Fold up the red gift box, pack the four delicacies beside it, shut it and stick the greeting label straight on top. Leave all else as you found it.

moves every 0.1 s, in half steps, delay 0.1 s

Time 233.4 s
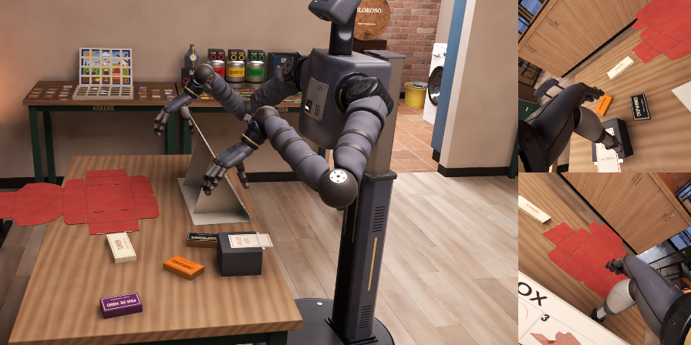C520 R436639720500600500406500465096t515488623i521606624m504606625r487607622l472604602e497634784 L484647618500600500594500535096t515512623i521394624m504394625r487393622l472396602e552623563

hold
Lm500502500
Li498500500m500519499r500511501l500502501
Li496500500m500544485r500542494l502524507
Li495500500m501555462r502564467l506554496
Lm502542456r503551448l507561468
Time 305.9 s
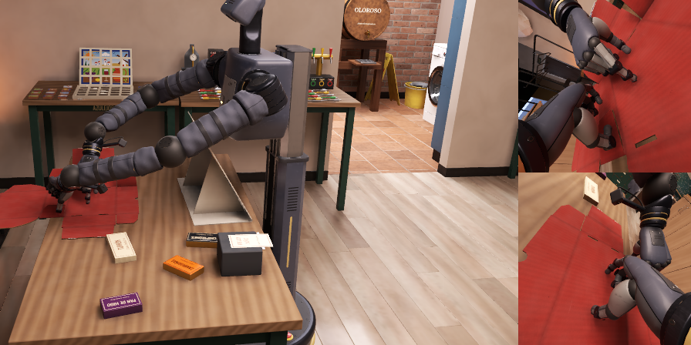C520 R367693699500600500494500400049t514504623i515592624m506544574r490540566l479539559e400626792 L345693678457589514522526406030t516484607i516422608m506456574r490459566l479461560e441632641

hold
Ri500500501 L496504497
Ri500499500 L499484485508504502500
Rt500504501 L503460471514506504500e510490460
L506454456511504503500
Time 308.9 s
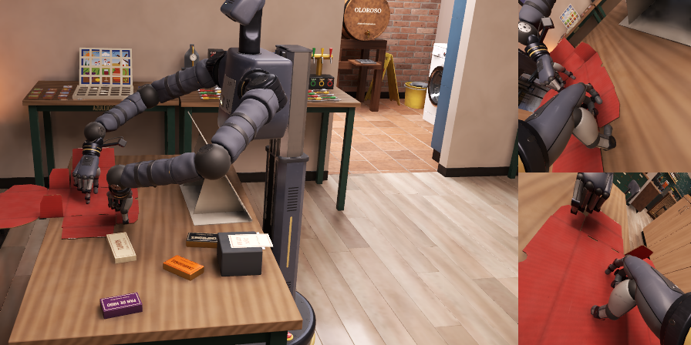C520 R367693699500600500494500400049t514504623i515591624m506544574r490540566l479539559e400626792 L405694657498600507521508402030t516484607i516422608m506456574r490459566l479461560e474623598

Rt501512500 L496524502
Ri501492500 L496522500
Ri501491500 L496514500
hold
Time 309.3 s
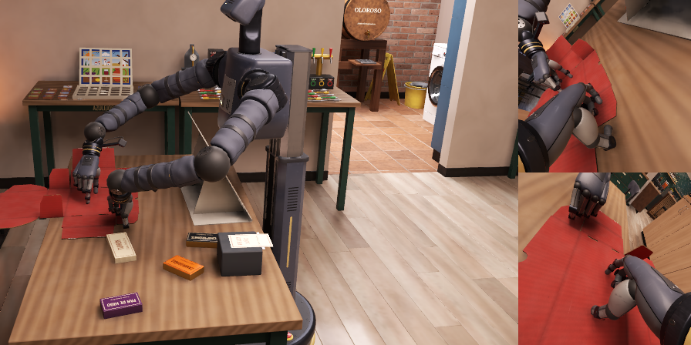C520 R367693699500600500494500400048t514504623i515590624m506544574r490540566l479539559e400626792 L405697657498600507521508403030t516484607i516422608m506456574r490459566l479461560e474624599

L494506510
L491506521
L491506525
L492506523
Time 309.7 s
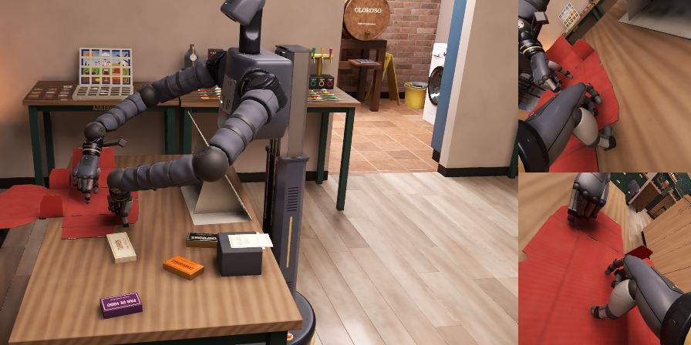C520 R367693699500600500494500400048t514503623i515590624m506544574r490540566l479539559e400626792 L404697660498600507521507402031t516485607i516422608m506456574r490459566l479461560e472625600

L493506517t500499500
Ri501492500 Lt499497499
L496496514t499496499
L496484514
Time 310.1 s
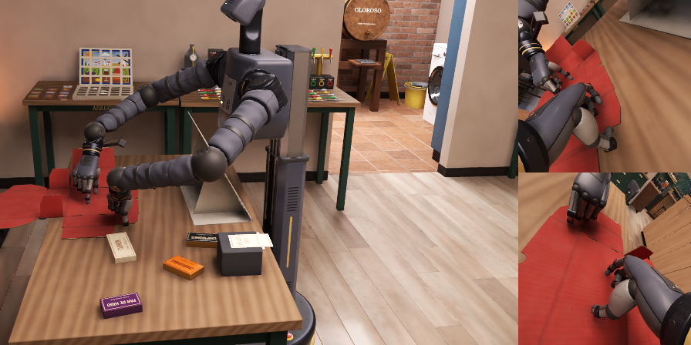C520 R367693699500600500494500400045t513505623i515587624m506544574r490540566l479539559e400626792 L404697661498600507521507403033t517487608i516422608m506456574r490459566l479461560e472625600

L493470513504502500500t498495498e497484495
Rt502510500i500495501 L492462515507502501500
Ri500496501 L492458523510500501500t497494497
L491462525510500501500t497494497
